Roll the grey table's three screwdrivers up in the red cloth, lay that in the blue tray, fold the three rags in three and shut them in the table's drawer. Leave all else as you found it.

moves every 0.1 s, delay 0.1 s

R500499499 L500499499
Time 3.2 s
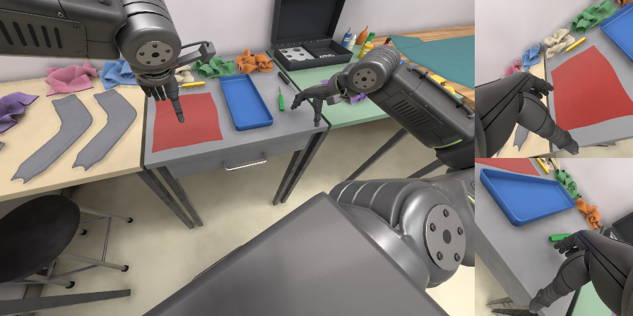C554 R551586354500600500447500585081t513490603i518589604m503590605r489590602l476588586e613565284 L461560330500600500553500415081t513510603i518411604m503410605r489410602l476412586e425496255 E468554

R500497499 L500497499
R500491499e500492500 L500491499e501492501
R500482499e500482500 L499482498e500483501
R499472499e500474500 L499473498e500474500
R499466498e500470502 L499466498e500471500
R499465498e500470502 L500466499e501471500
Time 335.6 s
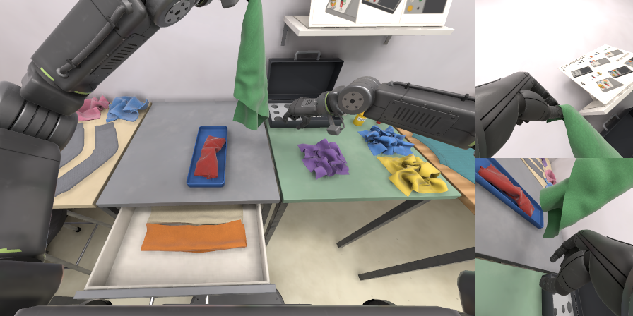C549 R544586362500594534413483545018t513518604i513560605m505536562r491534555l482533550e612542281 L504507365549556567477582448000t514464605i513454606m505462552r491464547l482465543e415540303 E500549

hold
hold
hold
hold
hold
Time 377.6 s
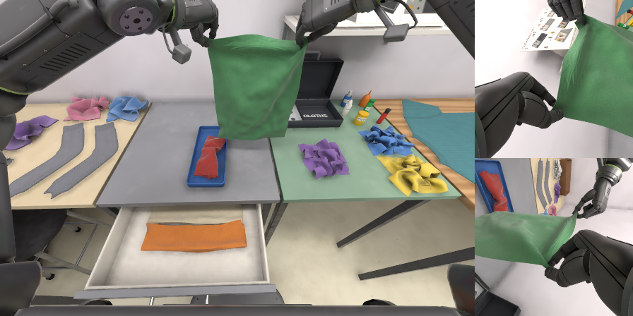C549 R536527362499567574400503496000t512534603i515545604m505538552r491536547l482535543e604533287 L482527361498575567430547446000t513466603i514453604m505462553r491464547l482465543e401533294 E500549

hold
B497501500
B490505500
B481511500
B471517500
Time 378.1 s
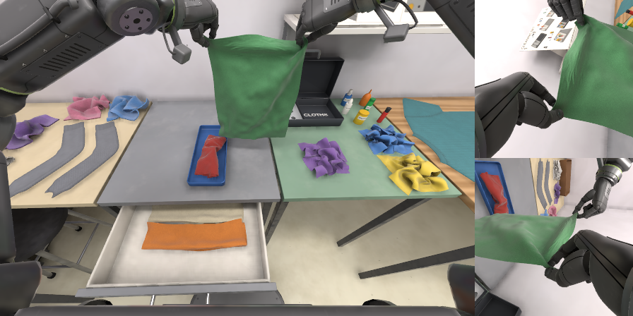C549 R536528362498568574400502496000t512534603i515545604m505538552r491536547l482535543e604533287 L482527361498575566430547446000t513466603i514453604m505462553r491464547l482465543e401533293 E500549

B462521500
B454525500
B447528500
B443531500
B440533501
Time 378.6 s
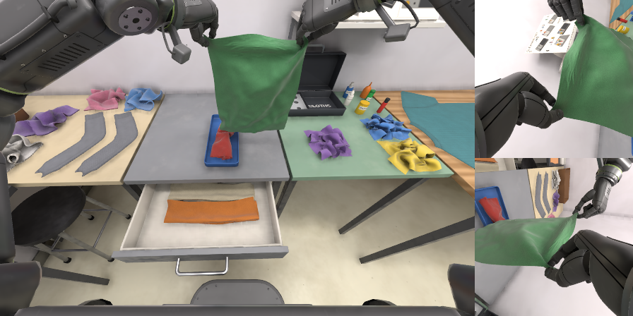C549 R536527362499567574400502496000t512534603i515545604m505538552r491536547l482535543e606533290 L482527361498575567430547446000t513466603i514453604m505462553r491464547l482465543e403533296 E500549

B438534501
B438533501
B441532500
B445530500
B450528500
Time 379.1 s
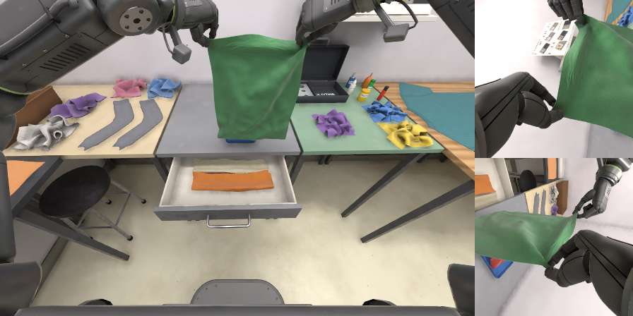C548 R536527362499567574400503496000t512534603i515545604m505538552r491536547l482535543e606533291 L482527361499574567430547446000t513466603i514453604m505462553r491464547l482465543e403533297 E500549

B456524500
B464520500
B473515500
B483509500
hold
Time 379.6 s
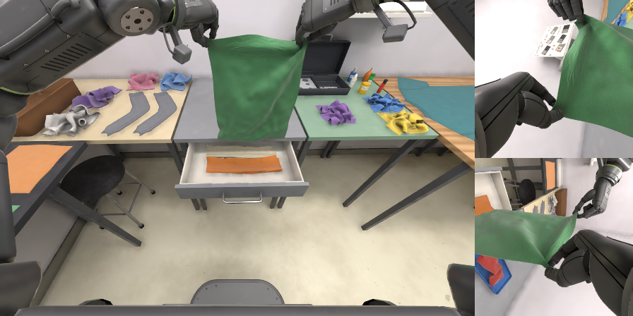C548 R536527363499567574400503496000t512534603i515545604m505538552r491536547l482535543e605533290 L482527362499574567430547446000t513466603i514453604m505462553r491464547l482465543e402534296 E500549

hold
hold
hold
R499497495501500500500
hold
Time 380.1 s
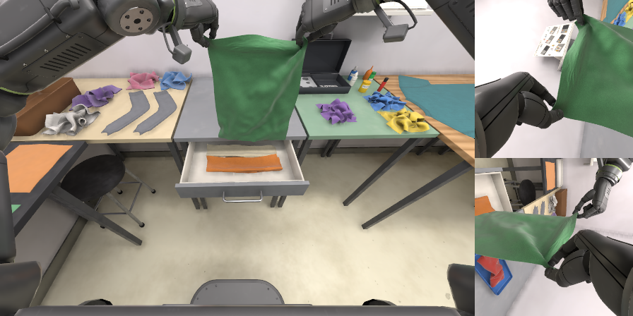C549 R536527362499567574400502496000t512534603i515545604m505538552r491536547l482535543e604533287 L482527361498575566430547446000t513466603i514453604m505462553r491464547l482465543e401533293 E500549

hold
R500500500
hold
hold
hold
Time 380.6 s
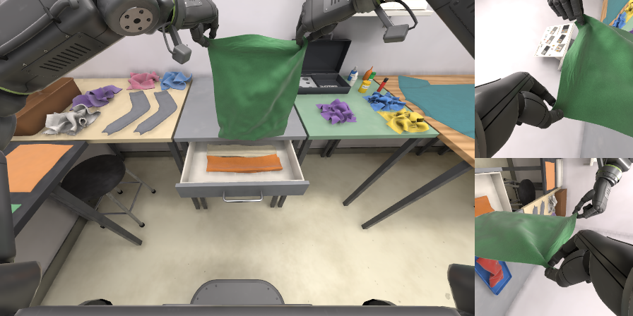C549 R536527362499567574400502496000t512534603i515545604m505538552r491536547l482535543e604533287 L482527361498575567430547446000t513466603i514453604m505462553r491464547l482465543e401533294 E500549

hold
hold
R497503494498500500500 L497503494498500500500
R495506489496500499500 L495506489496501500500
R493509484494499499500 L493510484494501500500
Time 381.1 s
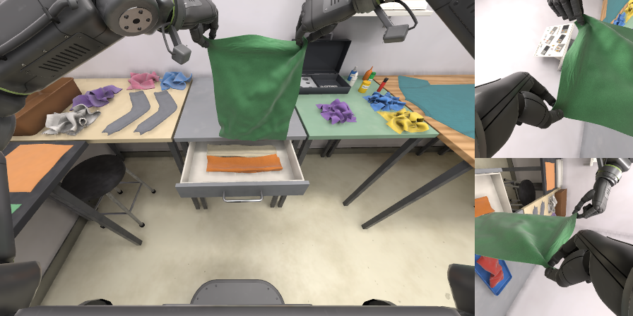C549 R536528361499568574400502496000t512534603i515545604m505538552r491536547l482535543e604533287 L481527360498575566430546445000t513466603i514453604m505462553r491464547l482465543e401533294 E500549

R492511482493499499500 L492511482493501501500
R492512481492499499500 L492512482492501501500
R492514482492499499500 L492513482492502501500
R493515482492499499500 L493515482492502501500
R493516482492499499500 L492516483492502501500
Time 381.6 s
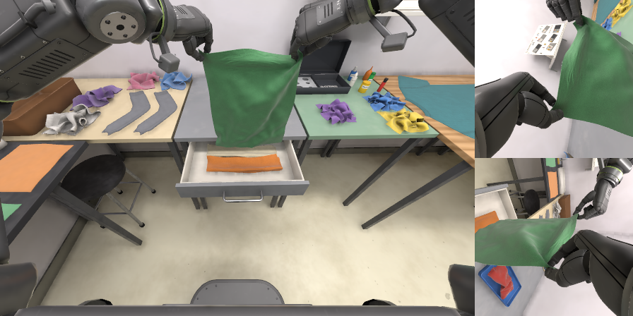C549 R533533354499575567400503494000t512534603i515545604m505538552r491536547l482535543e605534287 L479533353499581558429540442000t513466603i514453604m505462553r491464547l482465543e398535291 E500549

R493517483491499499500 L493517483491502501500
R494518484491499499500 L494518485491501500500
R495519486490499499500 L495519486490501500500
R496520487491499499500 L496520487490502501500
R498520489491499499500 L497520489491502501500
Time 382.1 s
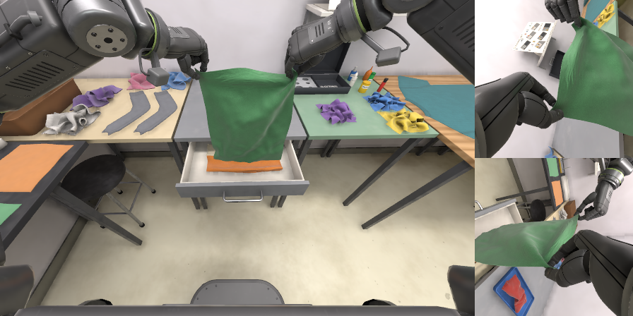C549 R530540348499582557400504493000t512534603i515545604m505538552r491536547l482535543e606535287 L476540347500588548428533439000t513466603i514453604m505462553r491464547l482465543e394537289 E500549

R499521490492499499500 L499521490492502501500
R499521491493499500500e503505498 L500522491493501501500
R500522491494499500500 L500523491494501500500
R500522492494499500500 L500523492495501500500e496506497
R500523492494499499500 L500523492495501500500
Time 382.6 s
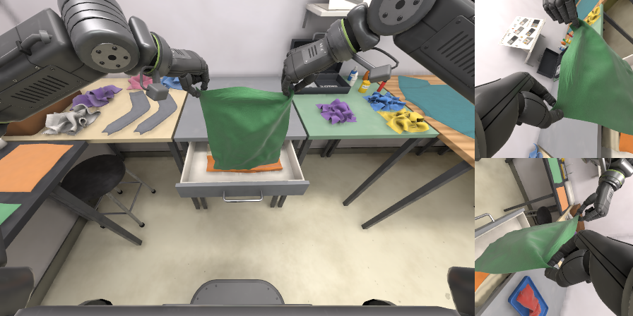C549 R530549344499588548400504491000t512534603i515545604m505538552r491536547l482535543e607538286 L476549343500592538426526438000t513466603i514453604m505462553r491464547l482465543e393540288 E500549

R500523494495499499500 L500523494495501501500
R500523494495499499500 L499523494495501501500
R500523495495499500500 L500523495495501501500
R500522496495499500500 L500522496495501500500
R500522497496500500500 L500521497495501500500
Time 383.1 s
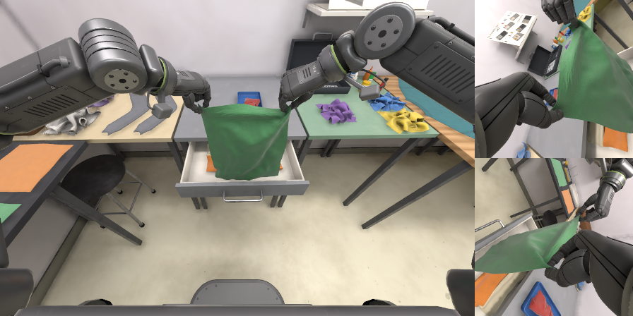C549 R530559342499591542401504489000t512534603i515545604m505538552r491536547l482535543e608541286 L476559341499595532425521437000t513466603i514453604m505462553r491464547l482465543e391542287 E500549

R500519498496500499500 L499519498496501500500
R500514499 L499514499
R500507499
L500502499
hold
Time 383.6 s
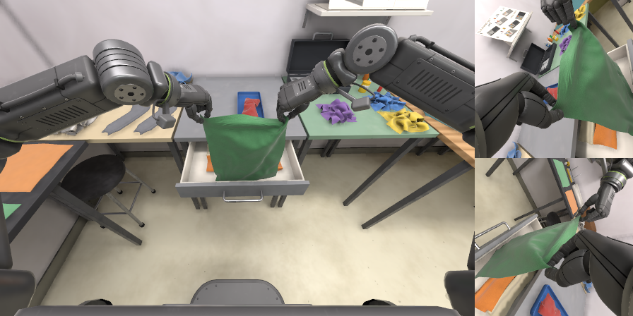C549 R530565342500593538401504489000t512534603i515545604m505538552r491536547l482535543e608544286 L476565341500596528424518437000t513466603i514453604m505462553r491464547l482465543e391546287 E500549

hold
hold
hold
hold
R500502495 L499500495
R500505492 L500500492
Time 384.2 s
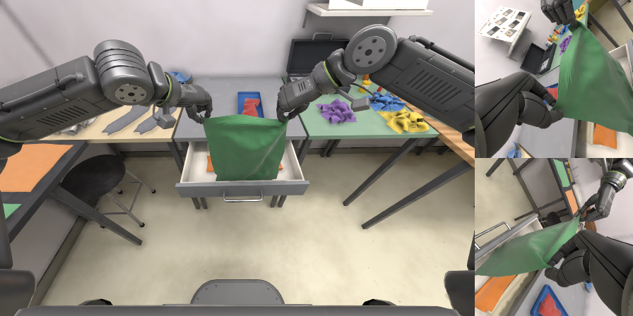C549 R530565342500593538401504489000t512534603i515545604m505538552r491536547l482535543e608544286 L476565341500596528424518437000t513466603i514453604m505462553r491464547l482465543e391546287 E500549

R500507490 L500501490
R500509491 L500502491
R500510493 L500503493
R500511495 L500505496
R500512499 L500507499
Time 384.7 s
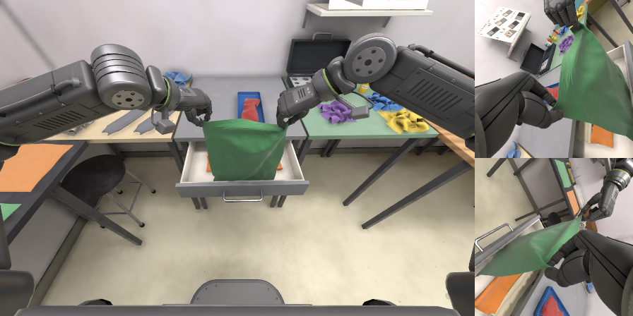C549 R530568339500593538401504489000t512534603i515545604m505538552r491536547l482535543e610545285 L476566338500596528424518437000t513466603i514453604m505462553r491464547l482465543e390546286 E500549

R500514503 L500510503
R500515508 L499513507
R500516511 L499516511
R500516514e496504505 L500517513
R500516515 L500517515
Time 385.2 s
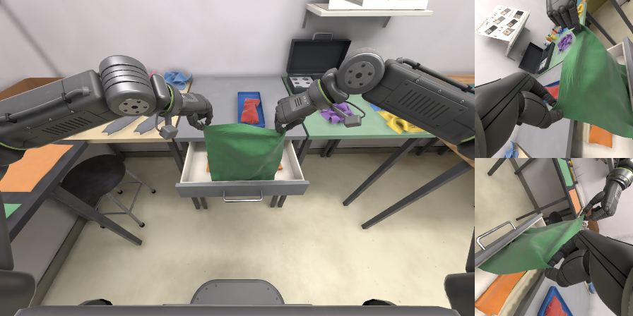C549 R530574341500593537401504489000t512534603i515545604m505538552r491536547l482535543e609548285 L476570340500596528424518437000t513466603i514453604m505462553r491464547l482465543e390548286 E500549

R500516516 L500516516
R500516516 L499516517
R500516517 L499516518
R500516518 L499516518
R500515519 L500515519500500500500
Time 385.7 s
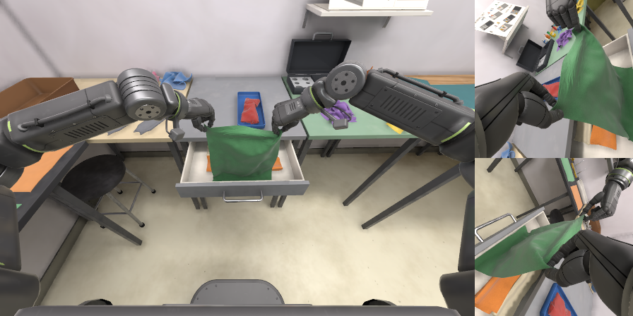C549 R530581347500593537401504489000t512534603i515545604m505538552r491536547l482535543e607550287 L476578347500596528424518437000t513466603i514453604m505462553r491464547l482465543e391552288 E500549

R500515520 L499515520
R500514520 L499514520e508505507
R500514521 L499514520e508504507
R500513521 L500513520e508504507
R500513520 L500513520e508505507
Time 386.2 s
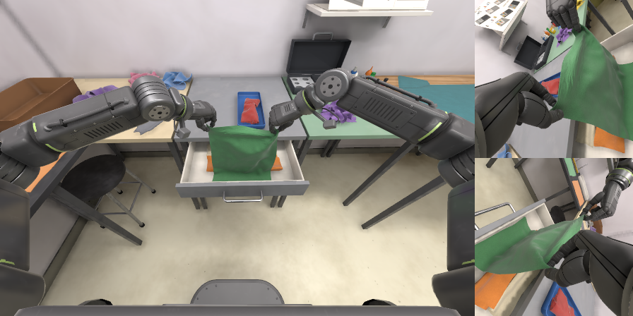C549 R530588356500593537401504489000t512534603i515545604m505538552r491536547l482535543e603553291 L476584355500596527424518437000t513466603i514453604m505462553r491464547l482465543e394555290 E500549

R500512520 L500512520
R500511519 L499511519
R500507513 L499508513
hold
hold
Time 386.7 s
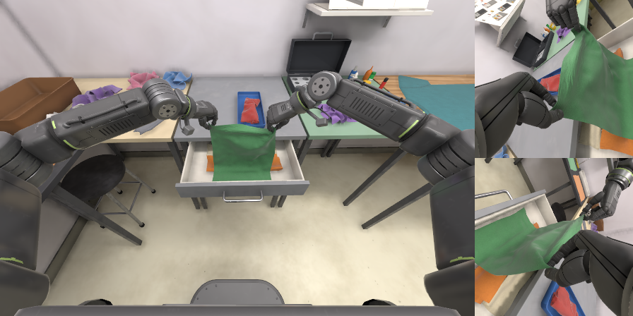C549 R530592364500593537401504489000t512534603i515546604m505538552r491536547l482535543e598556295 L475589363500596527424517437000t513466603i514453604m505462553r491464547l482465543e397556293 E500549

hold
hold
hold
hold
hold
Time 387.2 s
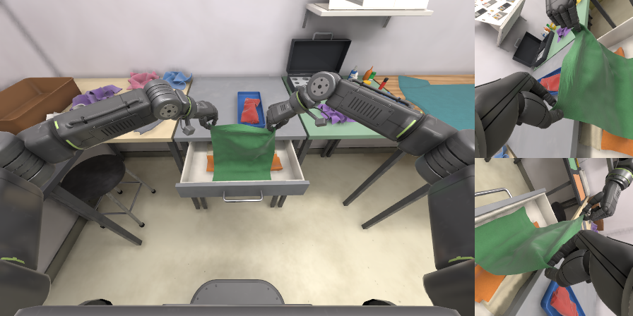C549 R530593365500593538401504489000t512534603i515546604m505538552r491536547l482535543e598556295 L475589364500596528424518437000t513466603i514453604m505462553r491464547l482465543e398556293 E500549

hold
hold
hold
hold
R500500493 L500499493
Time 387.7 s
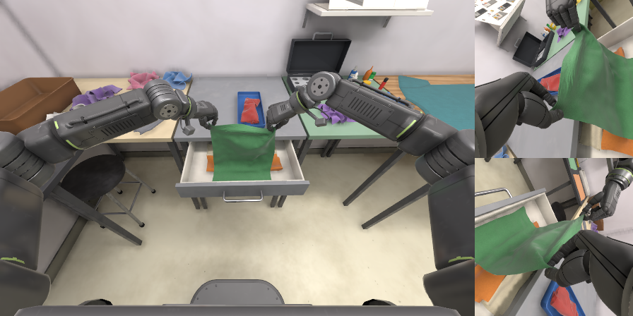C549 R530593365500593538401504489000t512534603i515546604m505538552r491536547l482535543e598556295 L475589364500596528424518437000t513466603i514453604m505462553r491464547l482465543e397556293 E500549

R500501487 L500500487
R500502482 L500501482
R500503480 L500503480
R500506479e510501491 L500506479
R500509480e510501491 L500509480
